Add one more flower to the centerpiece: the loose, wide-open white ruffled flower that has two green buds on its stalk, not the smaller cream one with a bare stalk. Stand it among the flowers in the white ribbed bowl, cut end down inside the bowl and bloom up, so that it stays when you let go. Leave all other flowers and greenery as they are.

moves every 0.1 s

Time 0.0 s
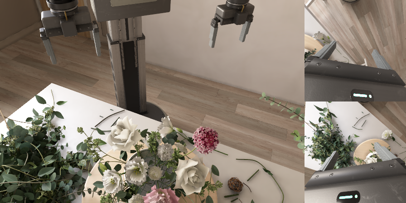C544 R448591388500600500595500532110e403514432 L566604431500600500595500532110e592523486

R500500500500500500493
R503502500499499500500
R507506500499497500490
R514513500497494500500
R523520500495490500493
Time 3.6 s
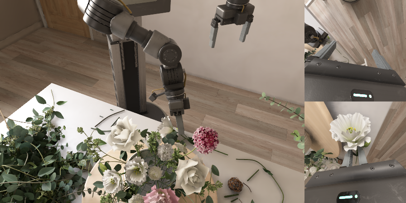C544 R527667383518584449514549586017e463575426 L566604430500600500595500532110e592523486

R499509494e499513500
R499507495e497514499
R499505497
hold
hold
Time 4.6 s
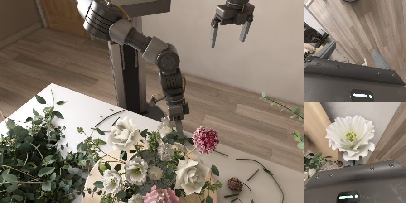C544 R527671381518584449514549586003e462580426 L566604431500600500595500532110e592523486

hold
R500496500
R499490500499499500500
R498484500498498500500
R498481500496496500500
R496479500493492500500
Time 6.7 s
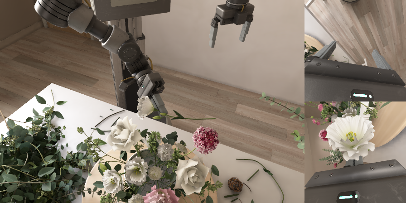C544 R510636376541532415463591516003e435563415 L566604431500600500595500532110e592523486

R490476499485499511500
R490475498485500511500
R490474498485501512500
R491474499486501513500
R492473500487502513500
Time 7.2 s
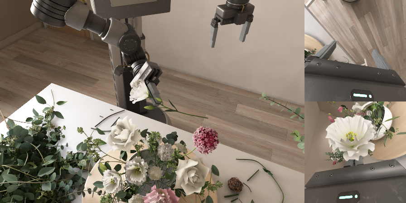C544 R504622376536517408443582493003e431564414 L566604431500600500595500532110e592523486

R494472501488503514500
R494471500489504515500
R495471499490504515500
R496471498491504515500
R497471497492505516500
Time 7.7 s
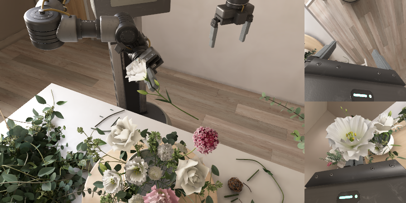C544 R501607375527509404422560484003e421582413 L566604431500600500595500532110e592523486

R499471496493505517500
R500473495494506517500
R502475494496506517500
R502479493498506518500
R504482492498506518500
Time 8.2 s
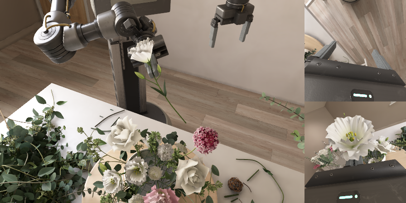C544 R501593372514508401405530489003e425595416 L566604431500600500595500532110e592523486

R504486491499506517500
R505489490500506517500
R507493489501506517500
R509497488502507518500
R510502488502507517500
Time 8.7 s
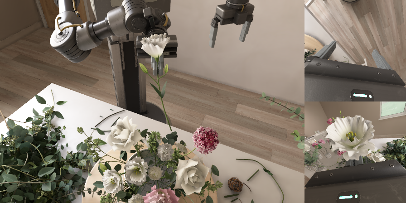C544 R504588367501511401400502499003e437595419 L566604431500600500595500532110e592523486

R510508488502506516500
R510513488503506514500
R507519489503505511500
R504522491502503507500
R500522492501501504500
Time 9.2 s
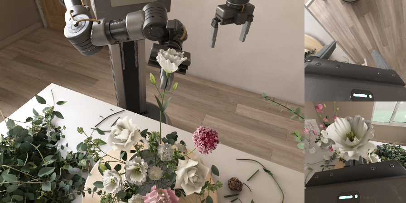C544 R508595360486514402404476510003e448590420 L566604431500600500595500532110e592523486

R498521494
R497515496
R498510498
hold
R500501500
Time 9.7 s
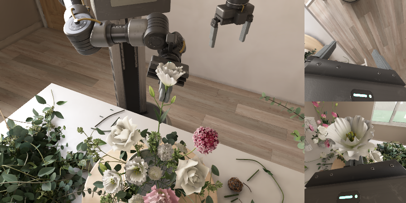C544 R508603358486514402404474510003e447589420 L566604431500600500595500532110e592523486

R500500500
hold
R500500500500500500509
R500502500
R500503500
R499505499
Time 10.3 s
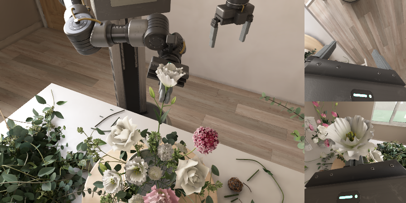C544 R508604358486514402404473510003e447589420 L566604431500600500595500532110e592523486

R499505498
R499505498
R500505499
R500505499
R500505499
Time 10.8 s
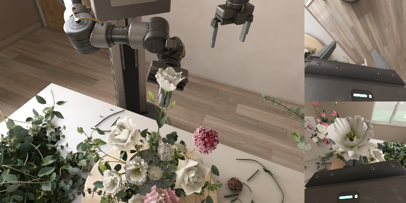C544 R507607357486514402404474510003e447589420 L566604431500600500595500532110e592523486

R500505499
R500506499
R500505499
R500505498
R500505498
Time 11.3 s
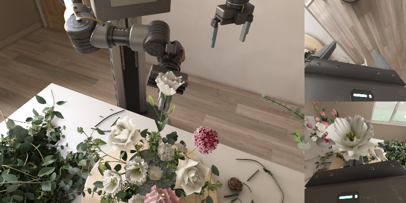C544 R508610356486514402404473510003e447588420 L566604431500600500595500532110e592523486

R499505499
R499505499
R499505498
R500505498
R500505499
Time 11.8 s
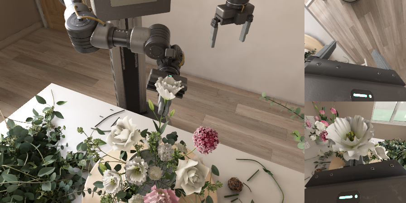C544 R507613355486514402404474510003e448588420 L566604431500600500595500532110e592523486

R500505499
R500506499
R500505499
R499505499
R499505498
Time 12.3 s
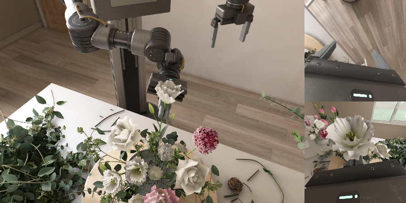C544 R507616354486514402404473510003e448588420 L566604431500600500595500532110e592523486

R499506498
R500505499
R500506499
R500505499
R500505499
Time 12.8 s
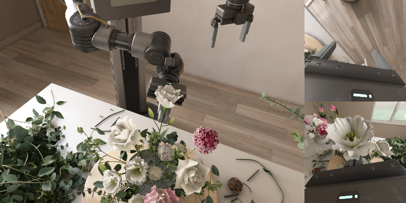C544 R507619353486514402404473510003e449588420 L566604431500600500595500532110e592523486

R500505499
R500505499
R500504499
R500503499
hold
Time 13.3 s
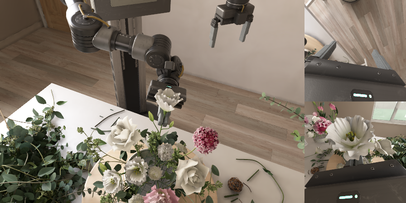C544 R507621353486514402404473510003e450588421 L566604431500600500595500532110e592523486

hold
hold
R500500500500500500510
hold
hold
hold
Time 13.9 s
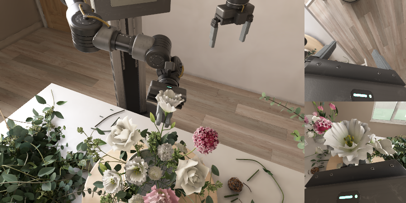C544 R507621352486514402404473510013e450588421 L566604431500600500595500532110e592523486

R500500502
R500501505
R500504509
R501506513
R501507517
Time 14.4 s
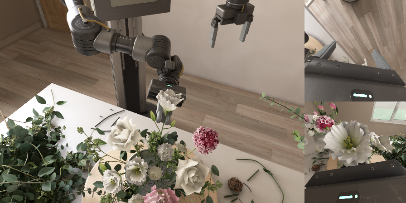C544 R507623356486514402404473510013e449591421 L566604431500600500595500532110e592523486

R502509521
R503510525500501500511
R504511530
R507509534500500500540
R511505536499500500533
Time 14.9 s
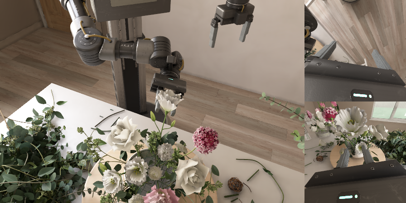C544 R510628372486515402404474510046e449604425 L566604431500600500595500532110e592523486

R516500536499500500531
R521496535e515512513
R519494529e511501506
R514495521e506493500
R507497510e502492497
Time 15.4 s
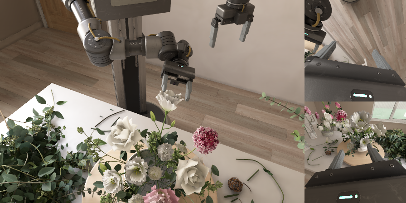C544 R520626387485514402404474511070e455608430 L566604431500600500595500532110e592523486

R502499503e500496498
R500500500e499499499
hold
hold
hold
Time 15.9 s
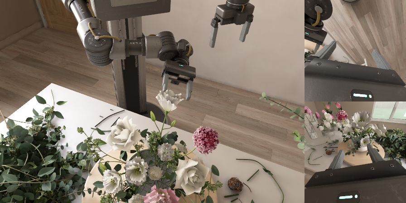C544 R520626387486514402404474510070e455607429 L566604431500600500595500532110e592523486

hold
hold
hold
hold
hold
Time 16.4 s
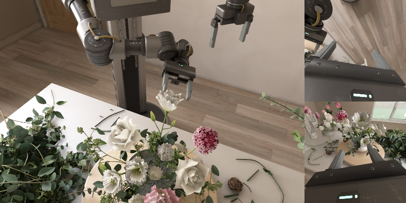C544 R520626387486514402404474510070e455607429 L566604431500600500595500532110e592523486

done
